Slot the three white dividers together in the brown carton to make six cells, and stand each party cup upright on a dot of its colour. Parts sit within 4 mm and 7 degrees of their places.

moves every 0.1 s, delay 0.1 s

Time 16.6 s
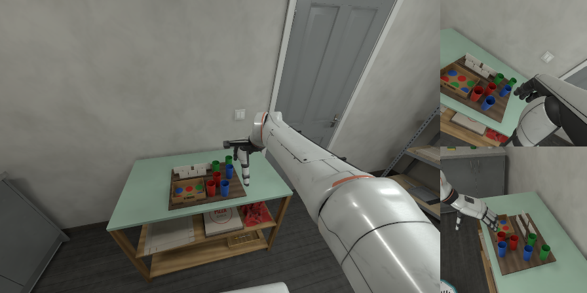C532 R524607375500600500487500599136t521485675i530648677m506649678r482650673l460647646e536539239

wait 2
Ri501500500m501500500r500485502l500497502
Ri503500500m502500500r501441491l502469509
Rm503500500r502416458l509424494
Ri503501500r503429424l511414454
Rr501467434l506445432
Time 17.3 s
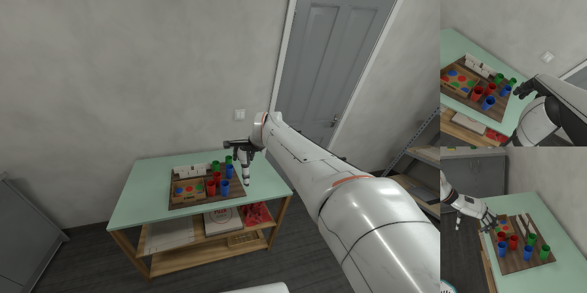C532 R524607375500600500487500599136t521485675i533648677m508649678r484573647l466589650e536539239

Rr501494465l502484452
Rl499502479
Ri500499500r501501497l501501494
R497501503t500506502i500494501m500494500l501501495
R492503508t500511502i500489501m500488500
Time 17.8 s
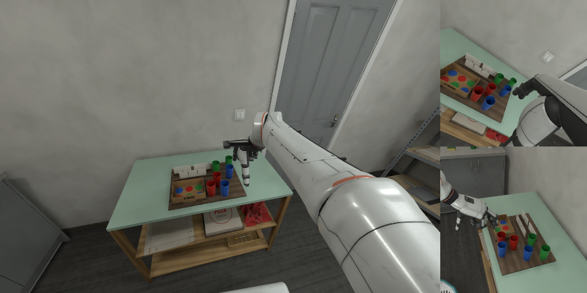C532 R524607375500600500487500599136t521484675i534647678m509649678r485557595l469555587e536539239

R483506517500499500500t500511501i500493499m500488500
R474509525501499500500t500511500i500496498m500488500
R468513531501499500500t500509499i500494498m500488500
R466515533502499501500t500511500i500489500m500488500
R466515533502499501500t500512500i500488500m500488500
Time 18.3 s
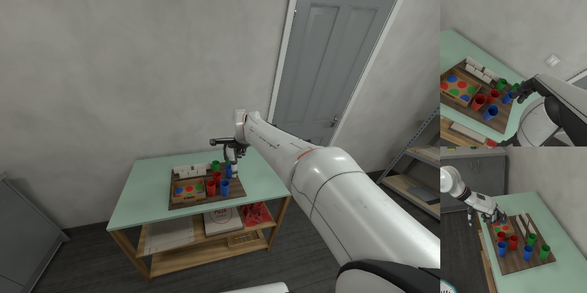C532 R512612387501600500486500599107t522502677i533631678m509629678r486557594l470555585e537536251

R466516532502499501500t500512500i500487500m500488500
R466517531502499501500t500511500i500488500m500488500
R467518531502499501500t500510500i500488500m500488500
R467519532503499501500t500510500i500488500m500488500
R467520531503499501500t500510500i500488500m500488500
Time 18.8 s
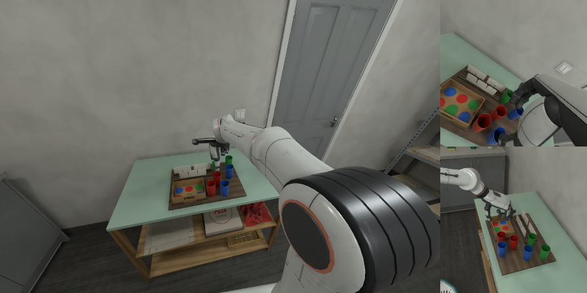C532 R493621405501600501484499599070t522519677i533611678m509610678r486557594l470555585e532536272

R467522531t500509500i500488500m500488500
R468522530502499501500t500510500i500488500m500488500
R470524529502498501500t500510500i500488500m500488500
R470525529t500511500i500488500m500489500
R471526529503499501500t500511500i500495500m500495500
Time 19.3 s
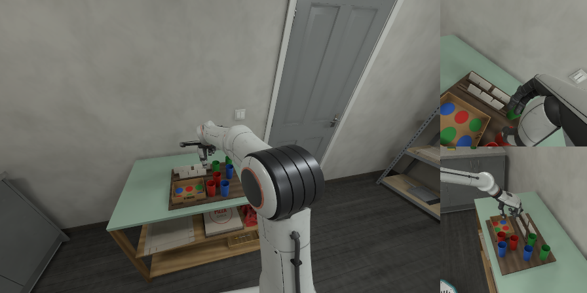C532 R477633420500600503482498598039t522533677i534594678m509593678r486557594l470555585e524542293

R471527528t500511500i500495500m500497500
R473529526503499501500t500504499i500496499m500496499r500500499
R474532526t501514495i499490497m500491496r500500496l501501497
R475533525502499501500t500501500i500499500m500499500r500500501l501500500
R477533523502499501500t500508498i499498499m500498499r500500499l500500499
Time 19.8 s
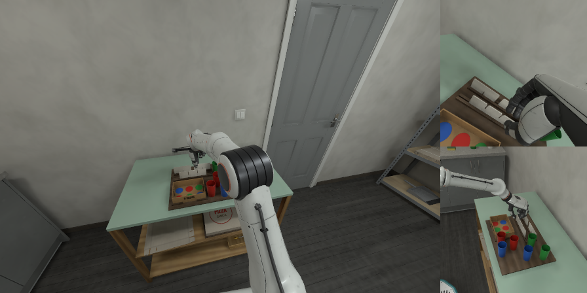C532 R460651436500600504480496598009t522550674i533581676m509581676r486557592l470556583e513554311

R482528517503499502500t501512497i499496499m500496499r500501496l500501497
R489521511t499496501i500503501m500503501r500500501l500500501
R495510506t499493503i501505502
Rr500500503l500500502
R501499500501500500500r500500501l500500501
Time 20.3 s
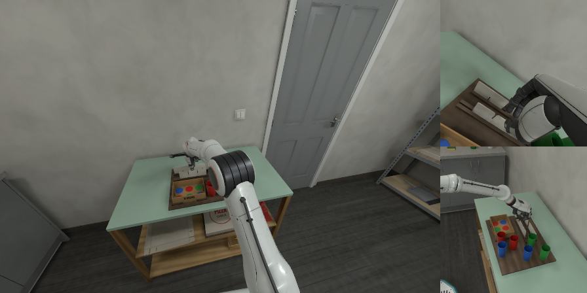C532 R452663443499600506478494597015t521549676i533585678m509585678r486557593l470555584e507564320

hold
hold
R502503500l501500500
R503508501
R503516501
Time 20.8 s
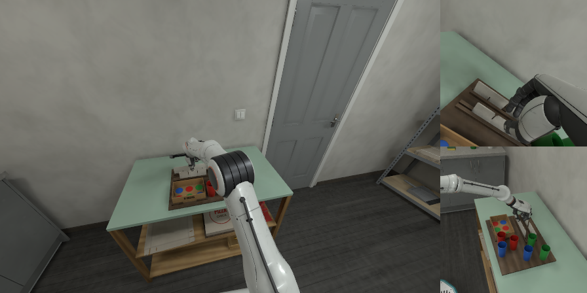C532 R453664444499600507478493597017t521547677i533585678m509585678r486557594l470555585e507564320

R502521500
R501520499
R501515499
R501507500
hold
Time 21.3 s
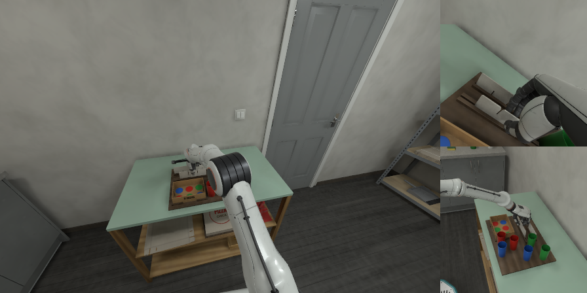C532 R453674444499600507478493597017t521547677i533585678m509585678r486557594l470556585e506567323

hold
Rt500504500i500496500m500497500
Rt500506500i500494500m500495500
Ri500494500
Rt500505500i500494500m500495500
Rt500505500i500494500m500495500
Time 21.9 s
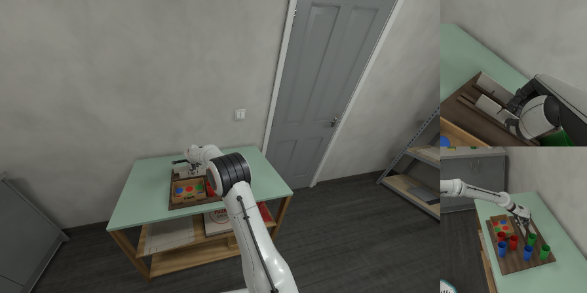C532 R453674444499600507478493597007t521552677i534580678m509581678r486557594l470556585e506568323

Rt500505500i500494500m500495500
R501497499t500500499i500498499m500495500
R501492499t500505498i499496498m500499499
R501483498t501513495i498494497m500497497r500501496l500501497
R501471495t502520493i498492497m500495496r500500496l501500496
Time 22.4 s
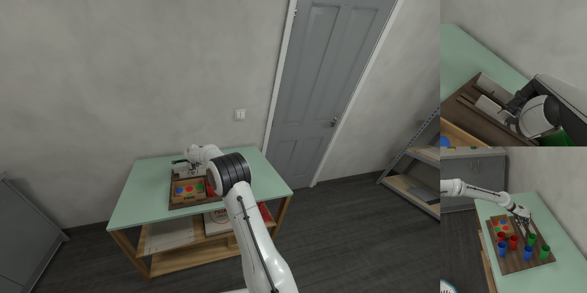C532 R453673444499600507478493597000t521554677i534575678m509576678r486557594l470556585e506567323

R500464489501500499500i498491497m500494497r500500496l501501496
R499466477501500498500t502517494m499493497r500500496l501501496
R499475465500500497500r500500496
R499485455500500497500r500501496l500501497
R498493449500500497500r500501496l500501497
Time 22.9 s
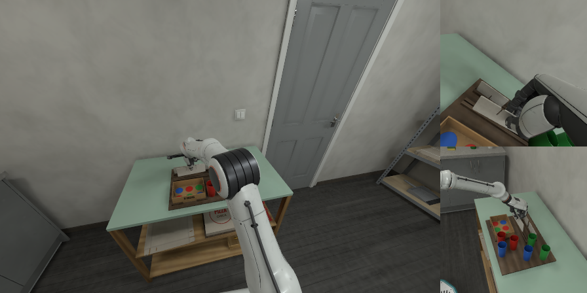C532 R453657435501600509478492597000t521557676i534575678m509577677r486557587l470557579e509557313

R498498448500500497500
R499500455500500497500r499501496l500501497
R499501466
R500501478r499501497l500501497
R501501489
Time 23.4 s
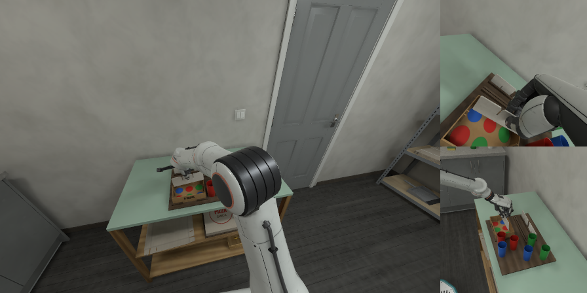C532 R451655412505599511478491597000t521557676i534575678m508577677r486559582l469559574e512547298

R501500496r500502498
hold
hold
hold
hold
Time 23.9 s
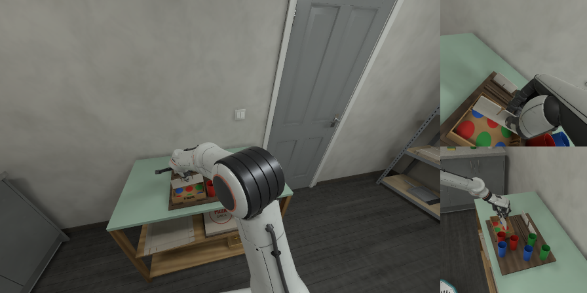C532 R451656410506599509478492597000t521557676i534575678m508577677r486560579l469559572e512546296

R502498498
hold
R502498499
R502498499
hold
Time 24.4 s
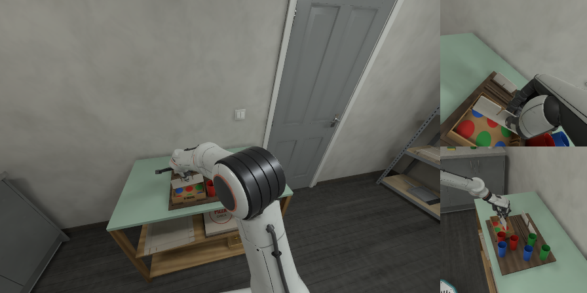C532 R452656409506599509478492597000t521557676i534575678m508577677r486560579l469559572e512546296

hold
R501502499500501500500
R500506499500504500500
R500508499501504500500
R500507499501502500500
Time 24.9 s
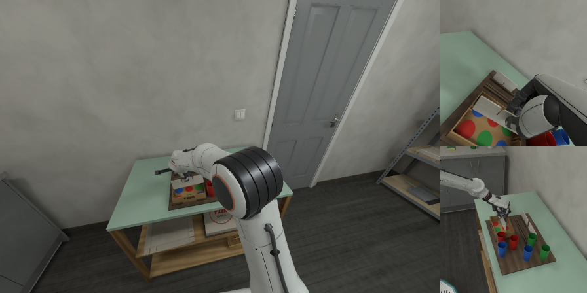C532 R451657409506599509481492598000t521557676i534575678m508577677r486560579l469559572e511546297

R501506499
R500505499
R500504499
R500502499500500501500
R501501499499500503500
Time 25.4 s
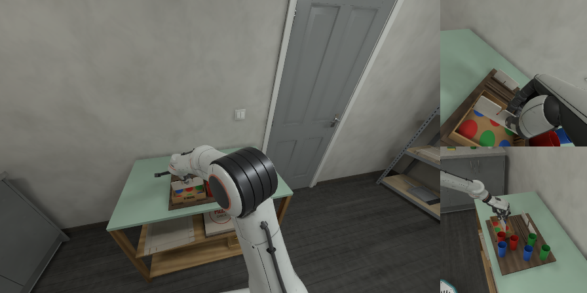C532 R451661409506599509482492598000t521557676i534575678m508576677r486560579l469559572e510547298

R503501500499500504500
R505502500499500504500
R504503500500500504500
R503505499500500503500
R503507499
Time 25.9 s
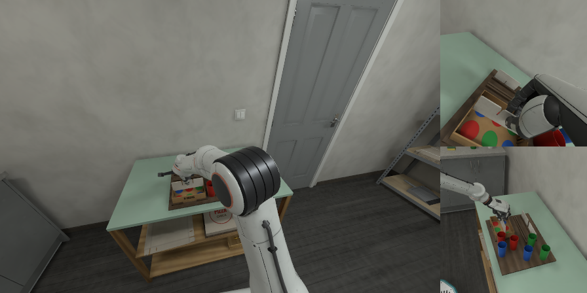C532 R451663409499600508483492598000t521557676i534575678m508576677r486560579l469559572e511547298

R502510499
R502512499
R502514499
R502514499
R501511499
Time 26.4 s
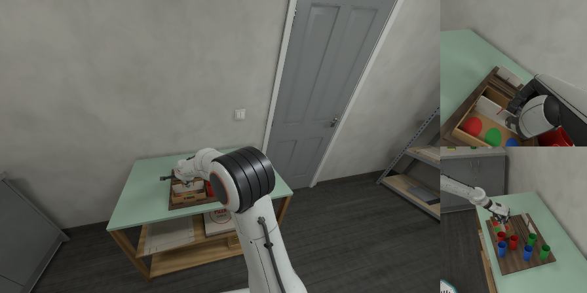C532 R452670409499600508483492598000t521557676i534575678m508576677r486560579l469559572e510549301

R501508499
R501505499
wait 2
Rt502512497i498494498m500495498
Rt501503499i500498499m500499499
Rt500499500i500501500m500501500
Rt500499500i500501500m500501500
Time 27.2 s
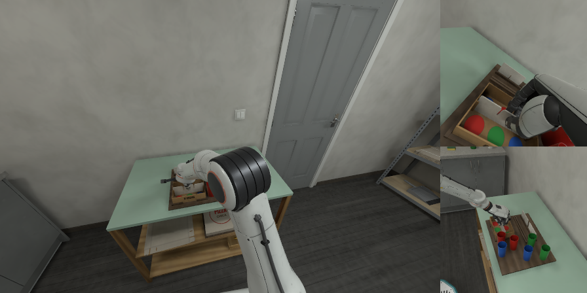C532 R452673409499600508483492598000t521556677i534575678m509577677r486560579l469559572e509550302

Rt500498500i500502500m500502500
Rt500498500i500503500m500503500
Rt500494500i500508500m500506500r500499502l500499502
Rr500499505l501497504
Rr500498505l501497508
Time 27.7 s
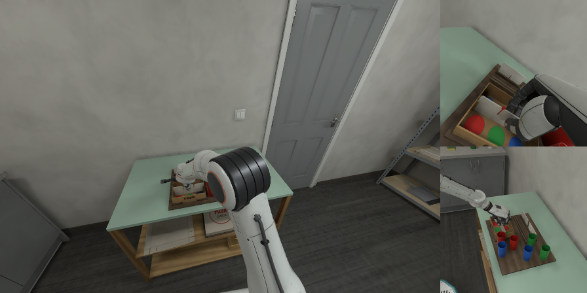C532 R452673409499600508483492598010t521551677i534581678m509582677r486560581l469559573e509550302

Rr500498509l501499505
R501497499l500500503
R501492499r500500505l500500502
R501486499t500499500i500501499m500502500r500500503l500500502
R501479500r500500503l501500502
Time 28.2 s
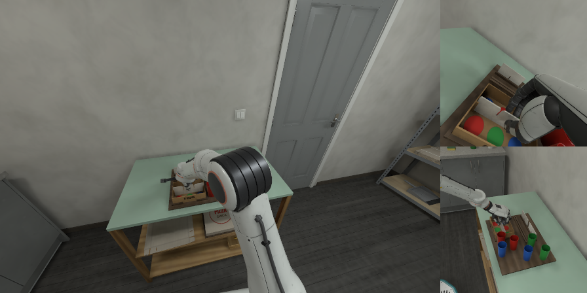C532 R452671409499600508483492598015t521548677i534585678m509584677r486558591l469556580e509550302

R499476504i500501500l501500502
R492479514r500500502l501500502
R485486525499499500500
R480493534l500499502
R477494540500499500500
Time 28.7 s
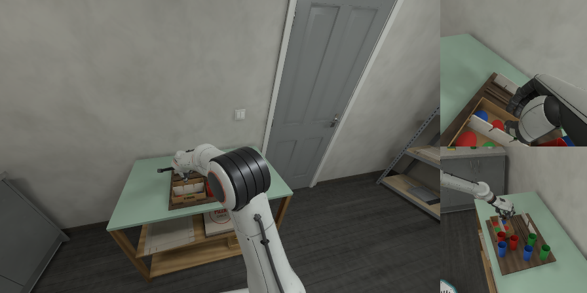C532 R447662417499600507482493598017t521548677i534586678m509586677r486557594l470556583e509550303

R476496540
R476497541501499501500
R475499541501498501500
R476500541
R477500539
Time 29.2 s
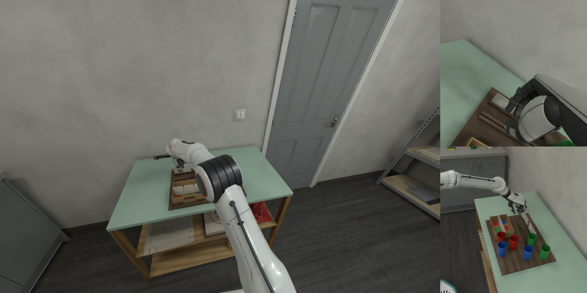C532 R433661439499600505480495598017t521548676i534586678m509586678r486557594l469555585e500566318

R480501534502499501500
R486503524
R492503515
R497501507
hold
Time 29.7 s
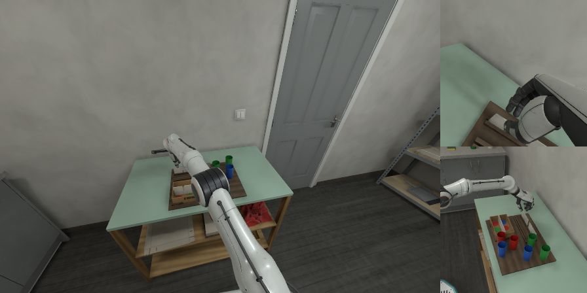C532 R425663453499600506479494597017t521548676i534586678m509586678r486557594l469555585e493587330

hold
hold
R501504499
R501511499501500500500
R501518499
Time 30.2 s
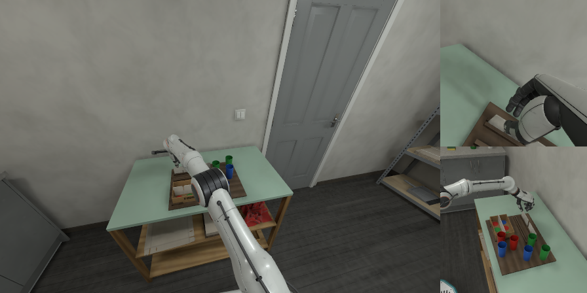C532 R425665453499600507479493597017t521548676i534586678m509586678r486557594l469555585e492588330

R501521499
R501517499
R501511499
R501503499
hold
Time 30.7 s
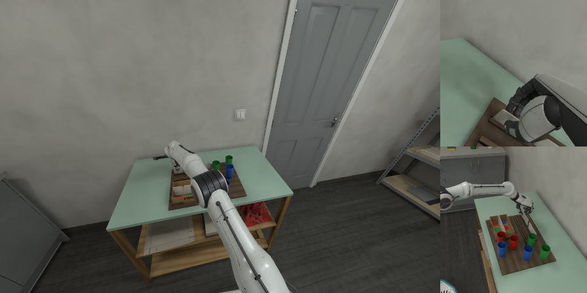C532 R425673453499600508479492597017t521548677i534586678m509586678r486557594l469555585e492590331

hold
Rt500502500i500497500m500498500
Rt500505500i500495500m500496500
Ri500494500
Rt500504500i500494500m500496500
Rt500504500i500494500m500496500
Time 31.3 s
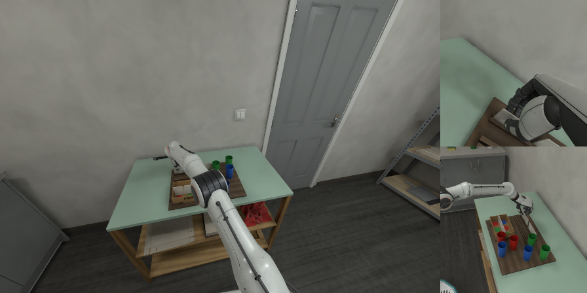C532 R425673453499600508479492597011t521551677i534582678m509583678r486557594l469555585e492590331

Rt500504500i500494500m500496500
Rt500504500m500496500
Rt500499500i500499499m500496500
Rm500496500
Rt500505499i499496499m500500499
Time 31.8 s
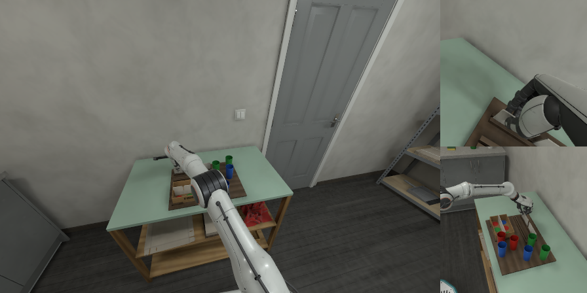C532 R425673453499600508479492597001t521554677i534576679m509577678r486557594l469555585e492590331

Rt501513496i498493498m500498498r500500497l501501497
Rt502519494i497490497m500496497r500500496l501501496
R501498499t502519493i497489496m500493497r500500496
R501491499r500500496l501501496
R502483499500499500500t502517494r500500496
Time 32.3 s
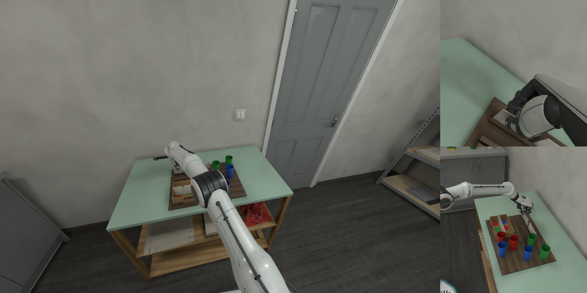C532 R425673453499600508479492597000t521556676i534575679m509576677r486557591l470556581e492590331

R502475498500494500500m499494497r500500496l501501497
R503472496501488500500r500501496l500501497
R504470492501483499500
R507473487501481499500r499501496l500501497
R508478482501481500500
